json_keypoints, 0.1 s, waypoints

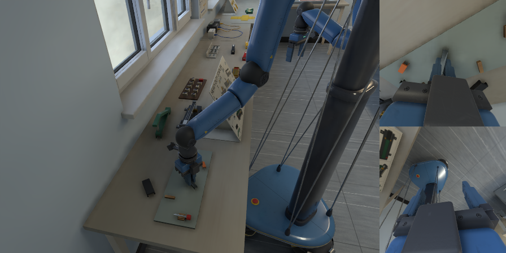R 260 -240 1011, 0 0 -100, 0 -100 0, 94. L 113 571 769, 0 0 -100, -3 100 0, 12. Base. Camera -397 892 1501, 66 -44 -61, -59 -81 -6
{"right": {"points": [260.1, -240.0, 1130.5, 260.1, -183.0, 1010.5, 260.1, -297.0, 1010.5]}, "left": {"points": [113.4, 570.8, 888.8, 112.9, 586.7, 768.8, 113.7, 554.6, 768.8]}, "base": [0.0, 0.0, 0.000]}

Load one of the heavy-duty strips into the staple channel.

{"right": {"points": [259.8, -239.9, 1131.1, 259.8, -182.9, 1011.1, 259.8, -296.9, 1011.2]}, "left": {"points": [118.4, 567.2, 903.6, 117.7, 581.4, 783.6, 118.7, 552.8, 783.6]}}
